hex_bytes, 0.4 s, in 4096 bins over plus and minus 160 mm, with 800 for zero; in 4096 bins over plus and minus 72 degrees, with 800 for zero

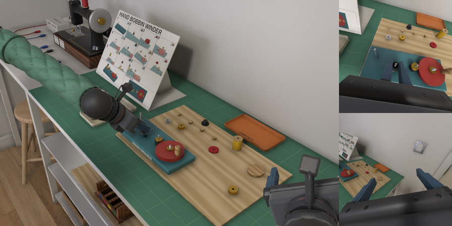R 249 416 457, 34 17 92, 87 -43 -25, 110. L -80 647 914, 58 69 44, 60 0 -80, 16. Camera 716, 0 54 84, 100 -1 0

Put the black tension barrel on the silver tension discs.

8008008008008008000007FC7FC8007F97F57F8BA0
